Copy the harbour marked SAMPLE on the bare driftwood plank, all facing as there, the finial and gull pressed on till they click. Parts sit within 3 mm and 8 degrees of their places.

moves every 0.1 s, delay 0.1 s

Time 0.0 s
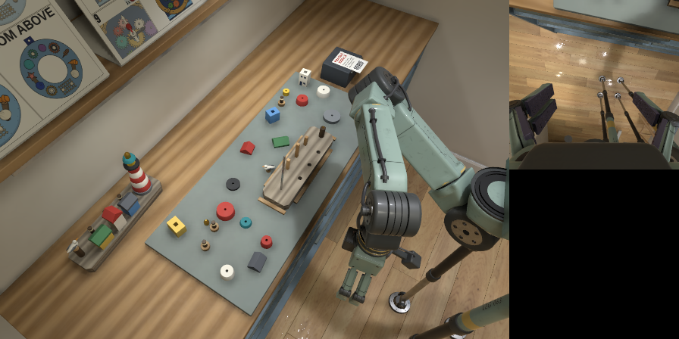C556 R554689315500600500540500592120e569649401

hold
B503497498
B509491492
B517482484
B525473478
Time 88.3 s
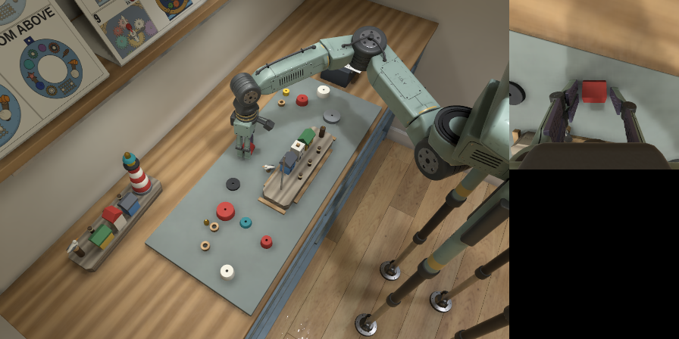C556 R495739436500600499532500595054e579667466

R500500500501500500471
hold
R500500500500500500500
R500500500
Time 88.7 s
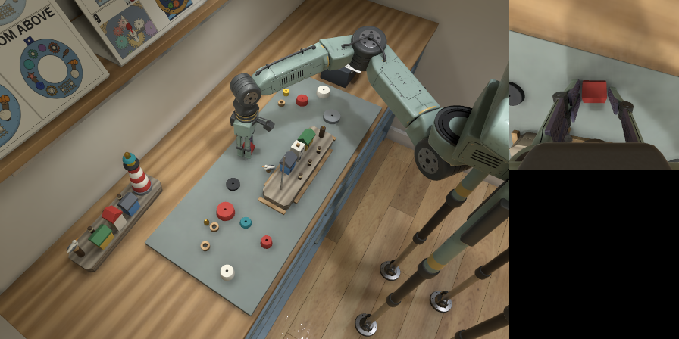C556 R495739436500600500532500595044e579667466

hold
hold
hold
hold
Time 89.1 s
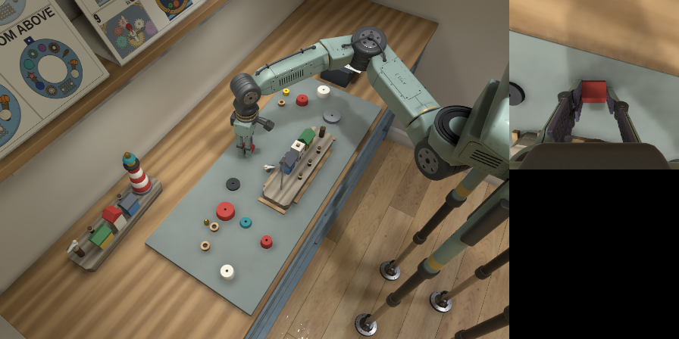C556 R495739436500600500532500595037e579667466

hold
hold
R500493500500499500500
R501484500500497500500
R505473499500488500500e506486499
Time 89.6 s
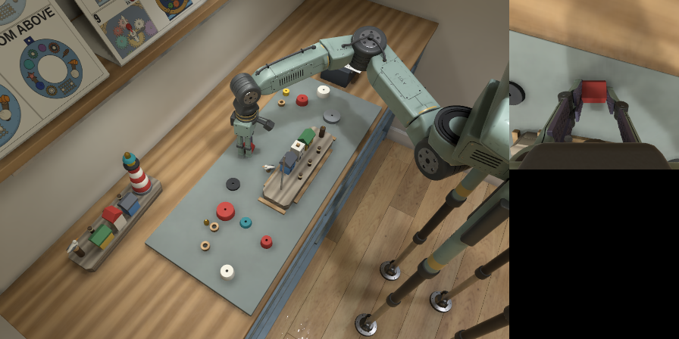C556 R495738436500600500532500595037e579667466

R510466497500478500500e510483500
R517464495500472500500e514485502
R523467492500469500500e519488505
R529473491500469500500e522491506
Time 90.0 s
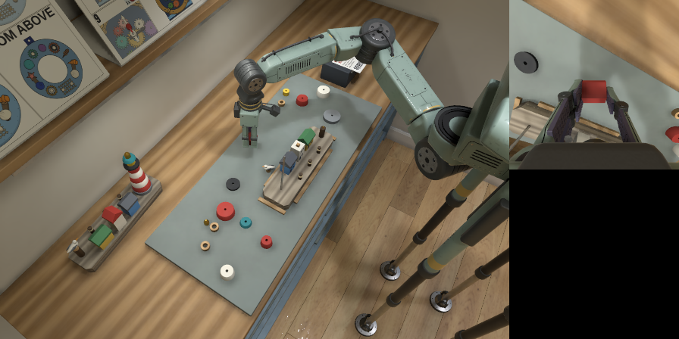C556 R499724435499600500504500600037e584661466

R533478489500469499500e524494507
R537482488500468499500e526497508
R538485488500468499500e526499508
R539488488500468499500e525502508
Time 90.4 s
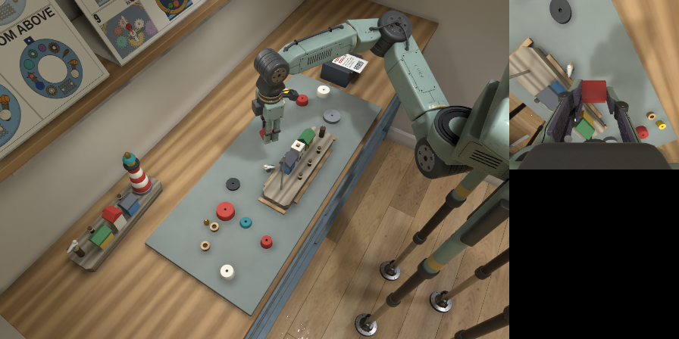C556 R513714430499600500458499591037e595658470

R538490488500469499500e524505508
R535496489499473499500e521508507
R529503491499480499500e517510506
R518510494499488499500e510508504
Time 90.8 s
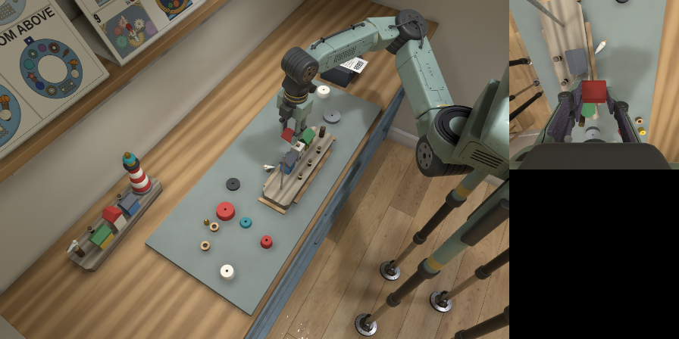C556 R529710425499600500423499563037e605659473

R507513497500496499500e503507503
R502510499
R500504500
hold
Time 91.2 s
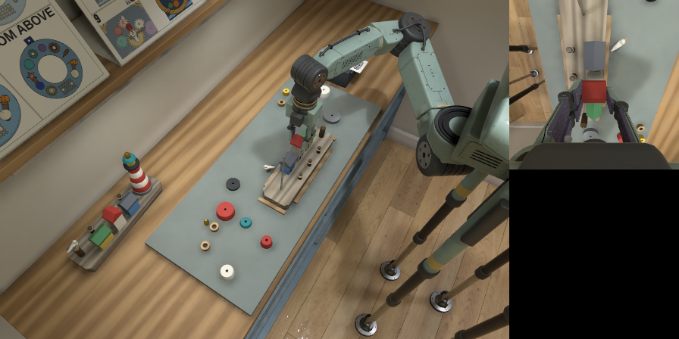C556 R534714423500600500416500554037e608662474

hold
R500501500
R500502500
R500504500
R500505500
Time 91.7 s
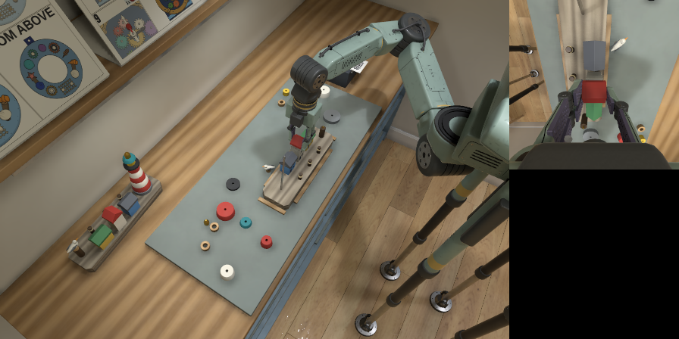C556 R534715424500600500416500555037e608663474

R500504500
R500504500
R500505500
R500505500
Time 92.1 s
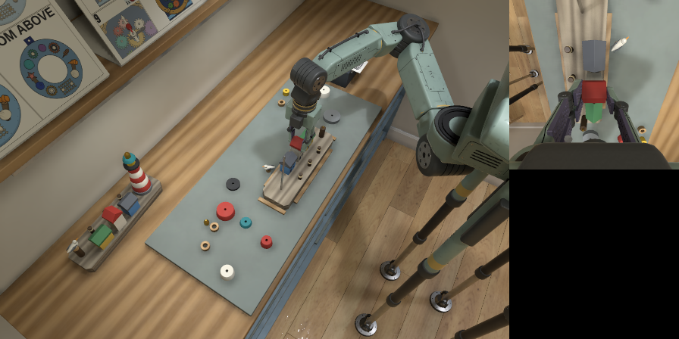C556 R534717424500600500416500555037e608664475

R500503500
hold
hold
R500501500500500500510
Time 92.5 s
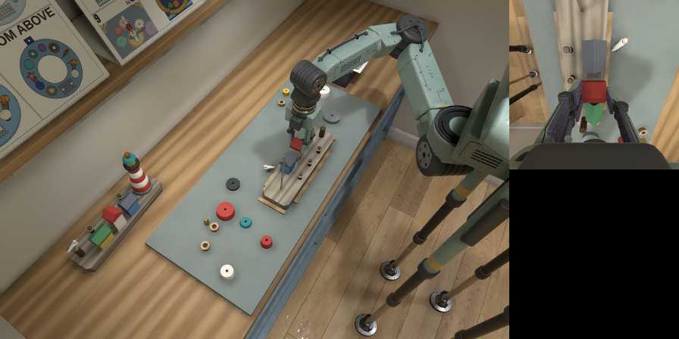C556 R534718424500600500416500555037e608664475

hold
hold
hold
hold
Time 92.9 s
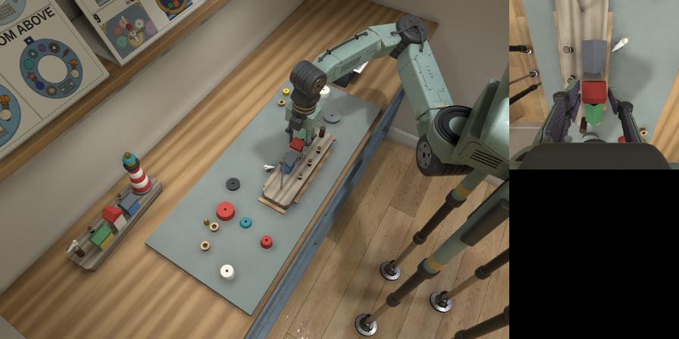C556 R534718423500600500416500555047e608665475

hold
R500494500
R501487500
R502481502
R505478507498501501500e512492499
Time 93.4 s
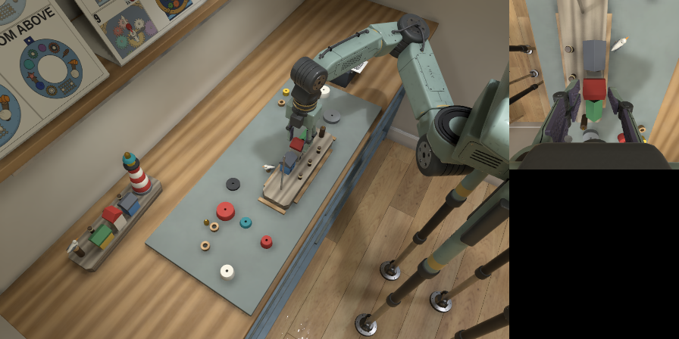C556 R534714424500600500416500555047e608664475

R513485518496502503500e531503504
R520497528494504504529e546518508
R525507535491505505500e556530507
R528512538490506506500e561537503
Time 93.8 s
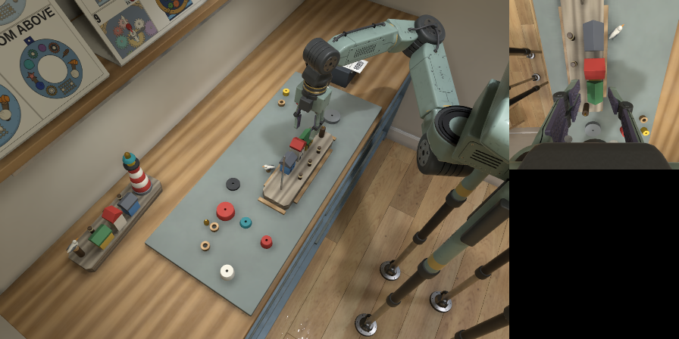C556 R540710433494600493419500558047e620665476

R528513539491506507500e560539498
R528514539491506508500e557539492
R528515539491506508500e553539487
R528514538491506507500e546537483
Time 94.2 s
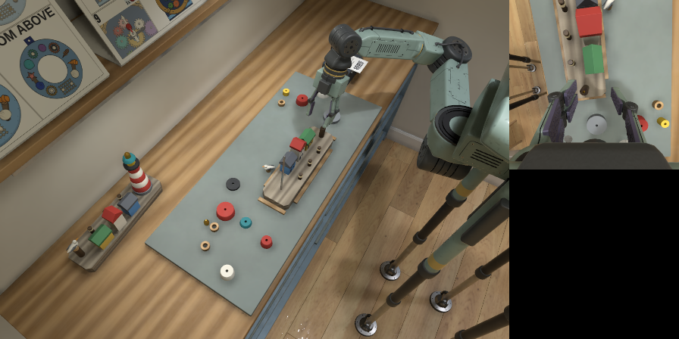C556 R553716449482596479424500565062e646682475

R529514540491507507500e542536480
R527515538492506508500e537534479
R523519532494505507500
R519523526495504505500
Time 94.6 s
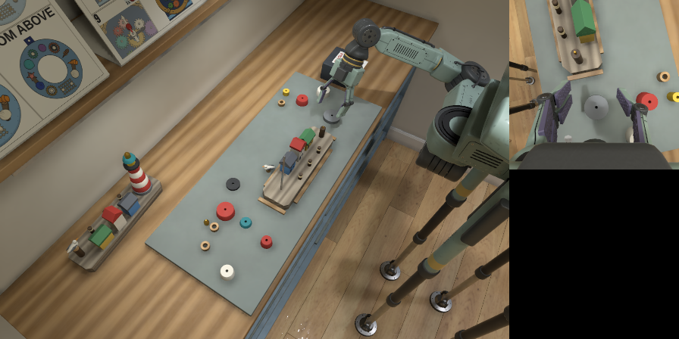C556 R565722466468590469431500572076e665698467

R510521515
R504516506500501500500
R500508500
hold
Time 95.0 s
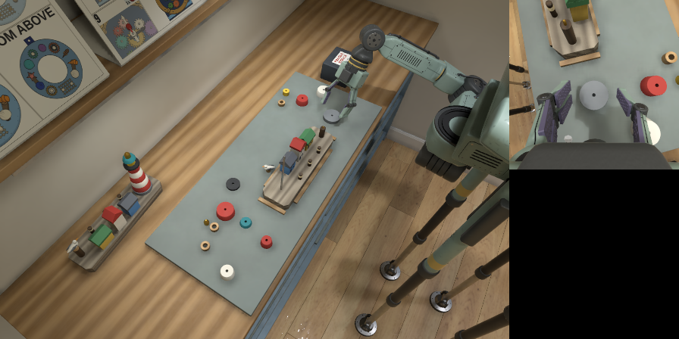C556 R568730472464587467433500574076e670708462

R500500499500500500500
hold
R500501500
R500506500
R500512500e503504497
R500515500
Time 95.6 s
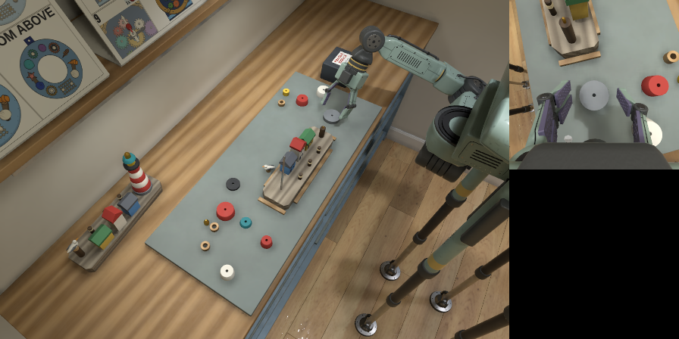C556 R568731471464588467433500574076e670709462

R500514501
R500509500
hold
hold
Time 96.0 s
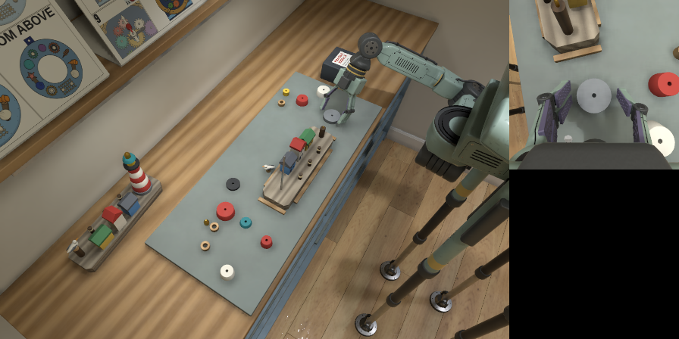C556 R568737471464587467433500574076e671711461

R499500500500500500471
hold
R500500500
hold
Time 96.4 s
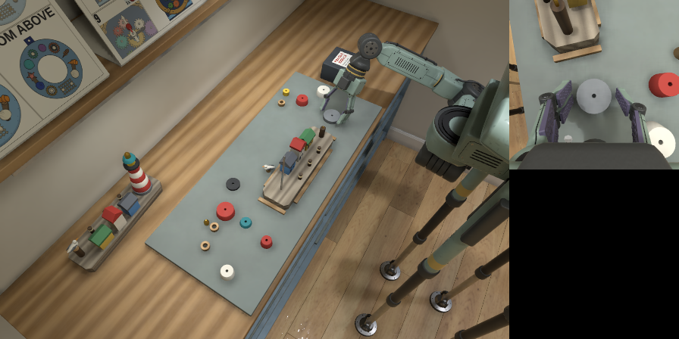C556 R568737471464587467433500574070e670711461

hold
hold
hold
hold
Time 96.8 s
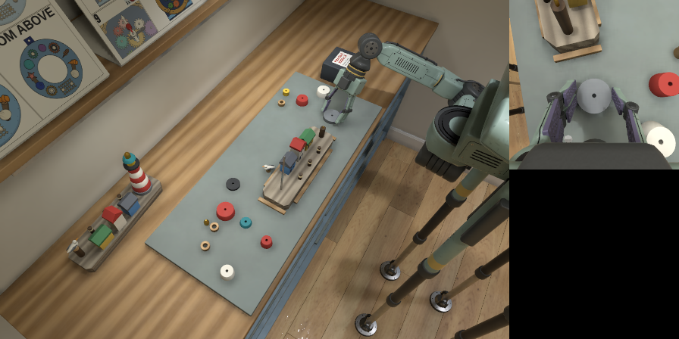C556 R568737471464587467433500574059e671711460

hold
hold
R500493500
R499484499
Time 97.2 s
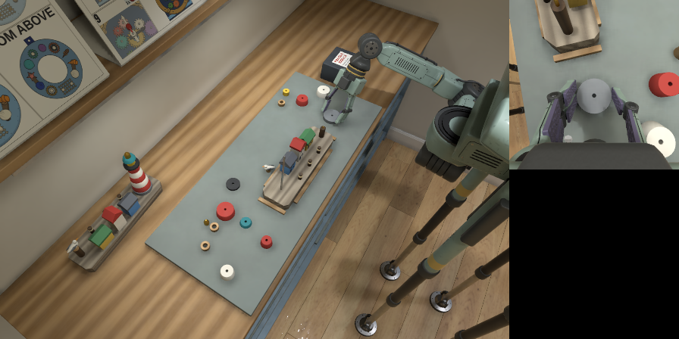C556 R568737471464587467433500574058e671711460

R497472496
R494463490e496477509
R489458482e493473511
R484459473e488474512
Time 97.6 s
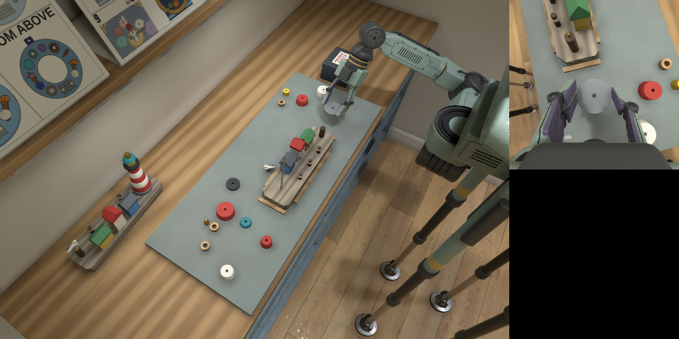C556 R566723468464588468433500574058e669705463

R479467466e484478512
R476472462e480478513
R475476459e477480513
R474478457e476479512
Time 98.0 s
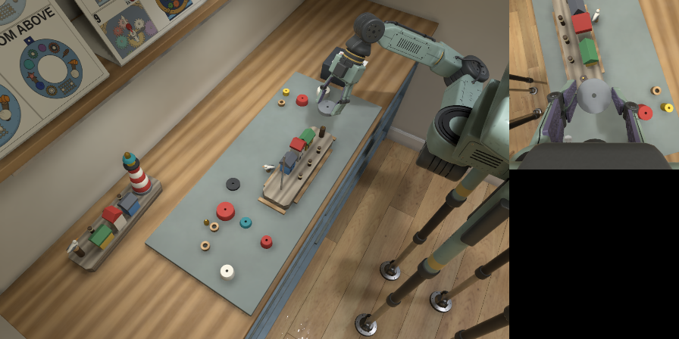C556 R557709454465588468433500574058e662694469

R474480458e473478512
R474480458e469476511
R474480458e467476510
R474480458e464474508
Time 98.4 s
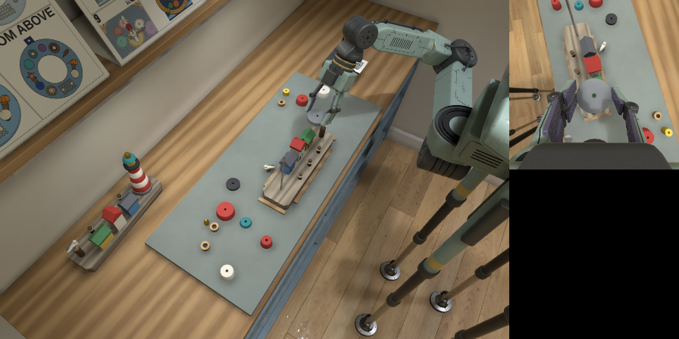C556 R546700435465588468433500574058e650683474

R474480458e462471505
R474480458e462471503
R474480459e459470499
R474480458e458469496
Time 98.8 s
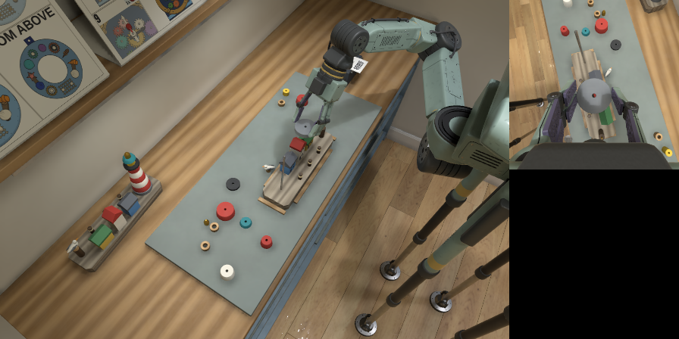C556 R535692417465588468433500574058e634671476

R474480458e458470493
R474482458e459471490
R478490465
R483499474e470495495
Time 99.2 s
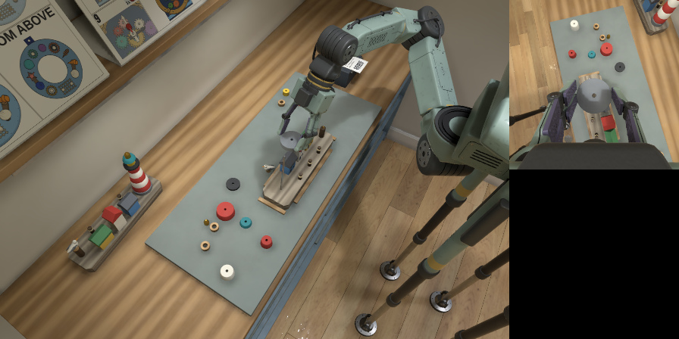C556 R524684399465588468433500574058e615657473

R491508486e478511501
R496512495e489515504
R499509500
hold
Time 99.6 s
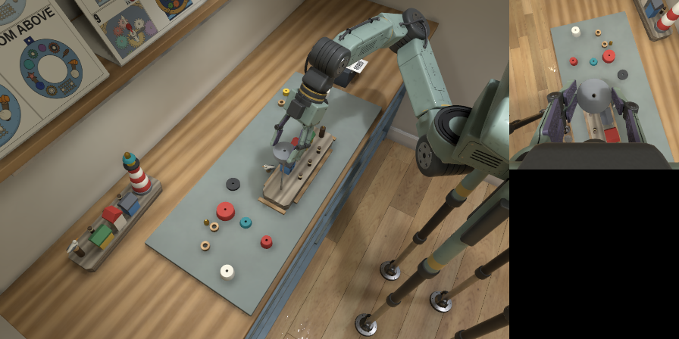C556 R520687393464588467433500574058e606658473

hold
hold
R500501500
R500503500
R500504499
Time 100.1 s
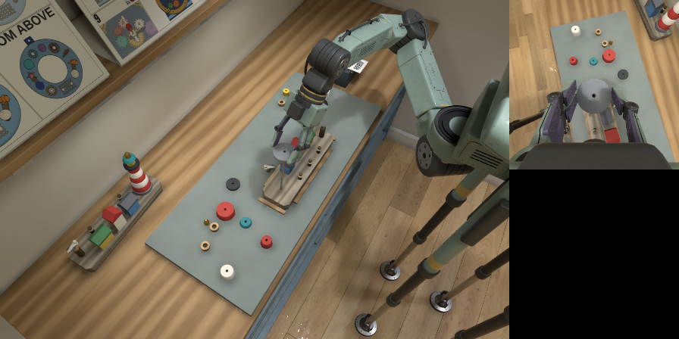C556 R520688393464588467433500574058e606659473

R500504500
R501504500
R501505500
R500505500
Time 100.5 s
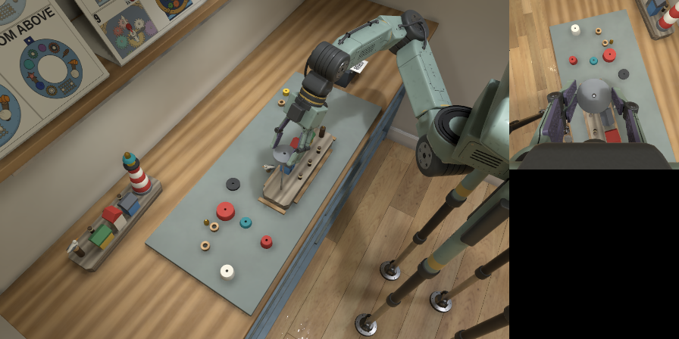C556 R521690393464587467433500574058e606660473

R500504500
R500503500
hold
hold
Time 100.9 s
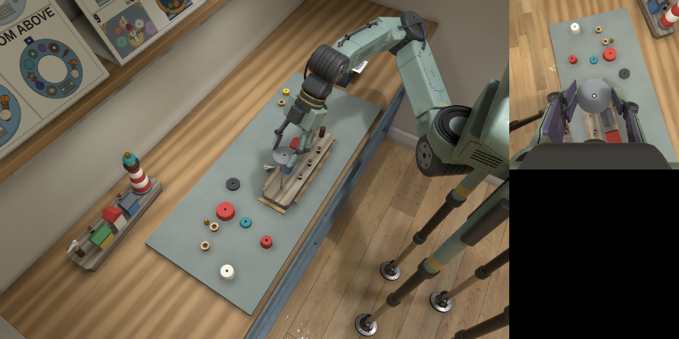C556 R521691393464588467433500574058e606660473

hold
R500506500
R500513500
R500522500e502507502
R500529500e503509503
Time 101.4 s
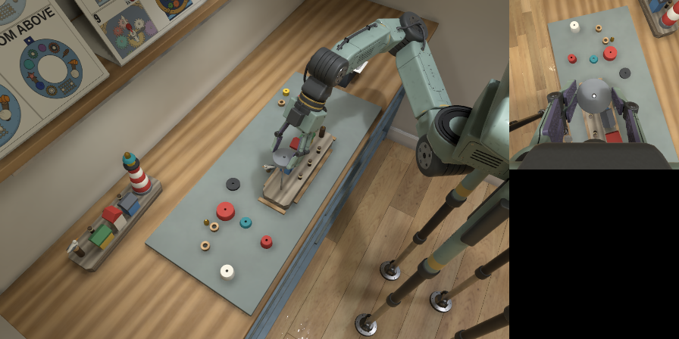C556 R521694393464588467433500574058e606662474

R500533500e503512504
R500534500e502513504
R500534500
R500532500
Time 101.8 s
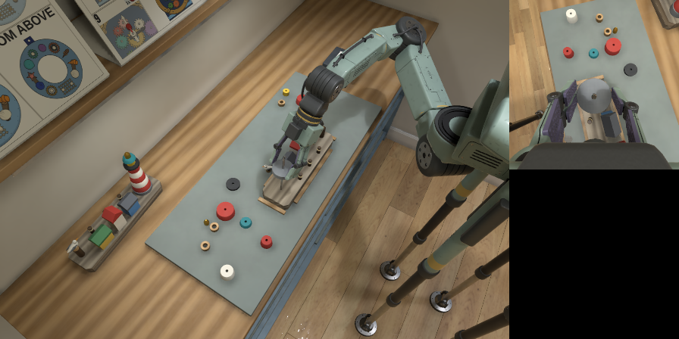C556 R520708393464587467433500574058e607667475

R500532500
R500533500e500511502
R500530500
R501524500
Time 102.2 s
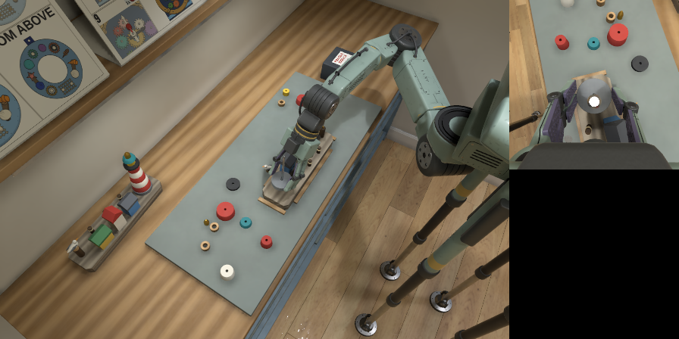C556 R520722393464587467432500574058e607673477

R501515500
R500509500500500500510
hold
hold
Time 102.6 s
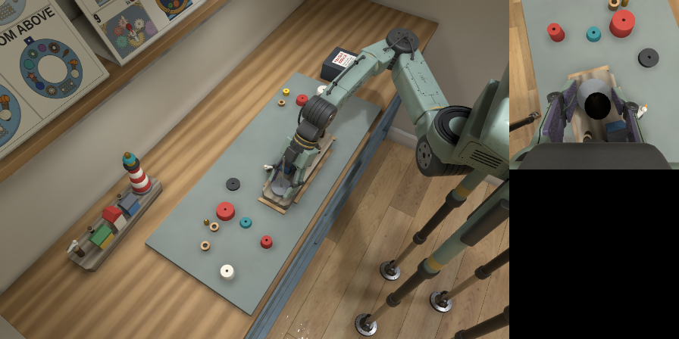C556 R521730393464587467433500574059e606676477

hold
hold
hold
R502494503
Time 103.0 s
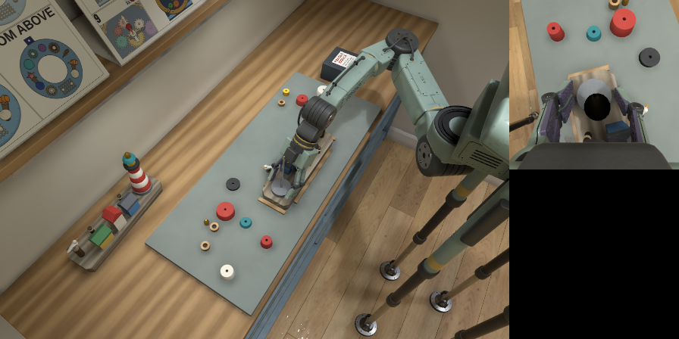C556 R521730393464587467432500574069e606676477

R506486506
R510477508e517489501
R511469509500499500500
R510460508500495499500
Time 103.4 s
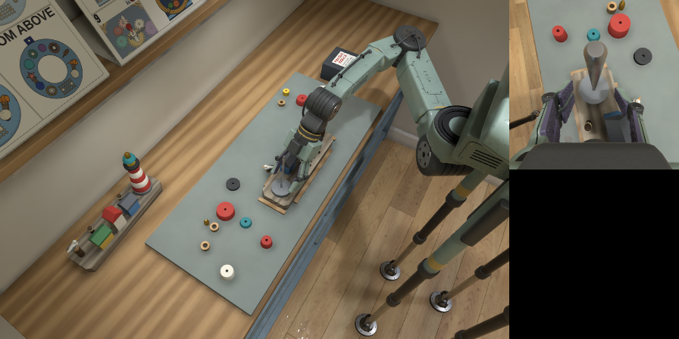C556 R524722396464587467432500574069e611674477

R505456502500491499500
R491464487500488500500e477488495
R477475474500487500500e457487491
R465482467500486500500e443490486
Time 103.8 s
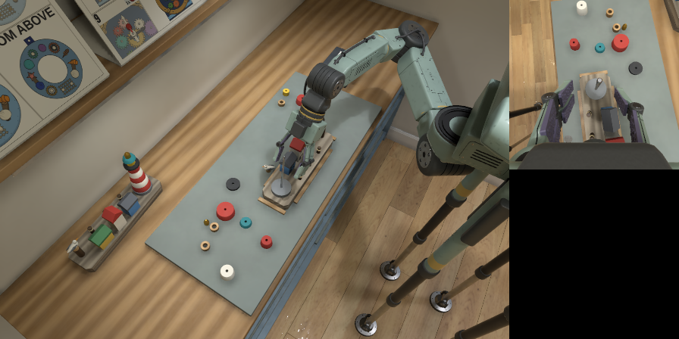C556 R523706394469588463423500564069e610670477

R459486467500486500500e440494482
R455488472500486500500e441498478
R453488477500485501500e445501475
R450489485499485501500e450502473
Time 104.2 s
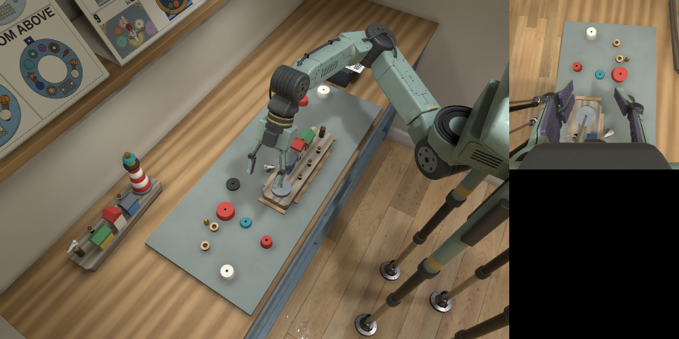C556 R505700381479588457411501545069e585667469

R451492492500487501500
R456505496500488501500
R465522499500488501500
R476540501500487501500e479525488
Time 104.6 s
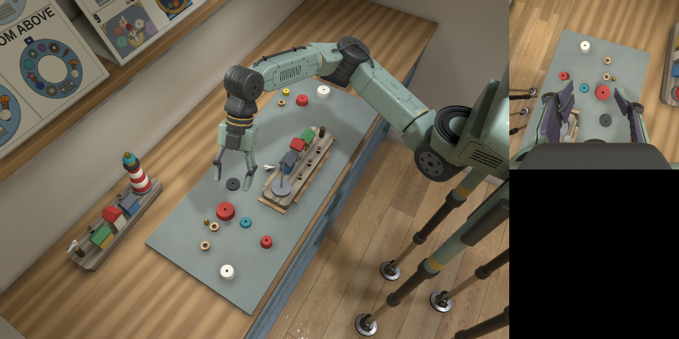C556 R485699377488588453403501526069e565669457

R486550500500487501500e486528493
R492552500500489501500e491530496
R496548501500491501500e495527498
R499535501e498519500
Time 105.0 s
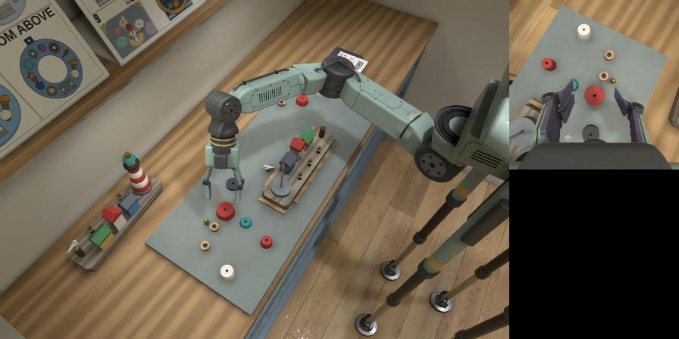C556 R479720377497587451400501508069e558681453

R500522500e502511502
R501510500
R500503501500500500500
hold
